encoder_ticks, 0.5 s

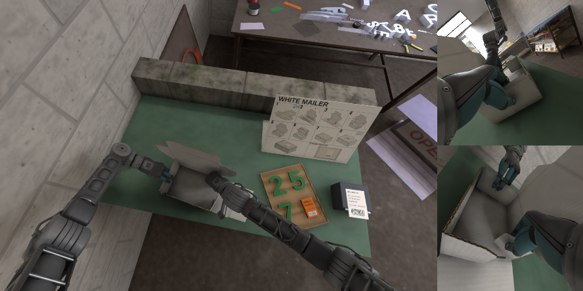R joints 4 20 -51 96 -2 -41 13, 408 0 902, 18 -4 -98, 72 69 11, 0, tips 15 41 123, 16 52 126, 7 45 63, -10 43 55. L joints 33 28 -47 44 106 -87 -122, 447 214 910, -13 -35 -93, 36 85 -38, 7, tips 18 -41 123, 25 -62 126, 7 -63 125, -10 -43 56. Torso joints 597. Base. Head -5 66. Camera 220 -5 1738, 41 -4 -91, -9 -100 0
2089,2274,1466,3138,2020,1576,2197,0,15,41,123,16,52,126,7,45,63,-10,43,55,2429,2366,1509,2547,3251,1055,658,7,18,-41,123,25,-62,126,7,-63,125,-10,-43,56,597,0,0,2048,1990,2798

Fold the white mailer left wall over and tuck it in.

2085,2276,1462,3120,2023,1585,2195,0,21,74,104,25,16,103,7,45,63,-10,43,55,2426,2349,1504,2522,3245,1062,645,0,20,-69,110,21,-43,119,5,-49,119,-10,-43,55,595,0,0,2048,1990,2798
